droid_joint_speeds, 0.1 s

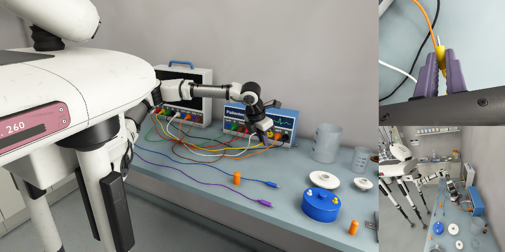R joints -24 104 86 101 -88 -74 -47, 756 -285 81, 33 -21 -92, -55 -84 0, 11. Torso joints 550. Base. Camera -103 -472 535, 77 47 -42, 51 -86 -2

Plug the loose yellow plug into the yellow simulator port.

[0.18, 0.01, 0.11, -0.33, 0.15, -0.11, -0.52, 1.00, 0.000, 0.000, 0.000, 0.00]
